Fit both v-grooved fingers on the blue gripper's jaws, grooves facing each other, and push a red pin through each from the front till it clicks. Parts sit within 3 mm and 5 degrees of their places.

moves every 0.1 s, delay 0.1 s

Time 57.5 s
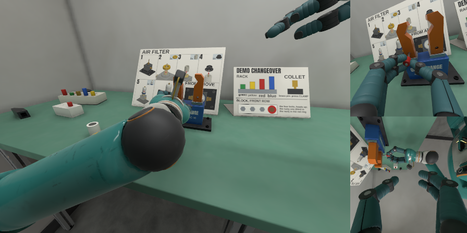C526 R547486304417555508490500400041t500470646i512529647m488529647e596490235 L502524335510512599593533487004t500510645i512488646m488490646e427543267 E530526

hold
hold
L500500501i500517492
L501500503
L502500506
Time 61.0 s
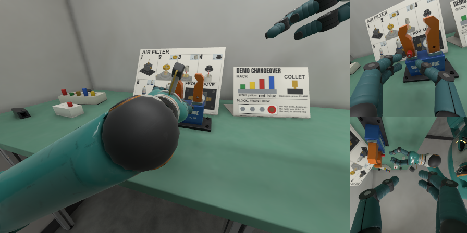C526 R547486304417555508490500400041t500470646i512529647m488529647e596490235 L500522330513520597590538480027t500522645i512479647m488479647e425542267 E530526

L477503505487506511500
L473503509487507512500e474486515
L468501512487508512500e468481518
L464500514487507512500e466478516
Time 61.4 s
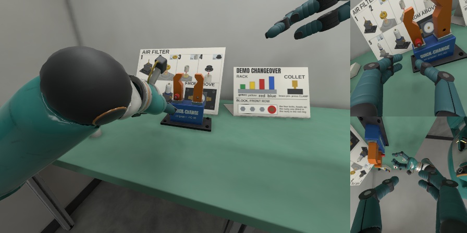C526 R547486304417555508490500400041t500470646i512529647m488529647e596490235 L488523333518540590580548463027t500522646i512479647m488479647e414537272 E530526

L460500516486507512500e464475514
L458500517486507512500e462472512
L455500518486507512500
L453498520486507513500
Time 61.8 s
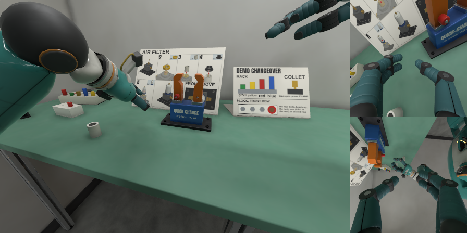C526 R547486304417555508490500400041t500470646i512529647m488529647e596490235 L470524340517560578566552445027t500522646i512479647m488479647e398525277 E530526

L451497521486508512500
L450497521486508512500
L449497521487507512500
L449497520487507512500
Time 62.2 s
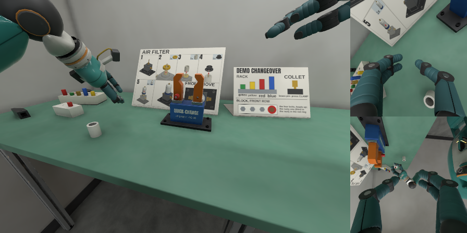C526 R547486304417555508490500400041t500470646i512529647m488529647e596490235 L449523349513577562549550428027t500522646i512479647m488479647e384512278 E530526

L448497520486507512500
L449497519486507512500
L450498518487507512500
L451498517487507513500
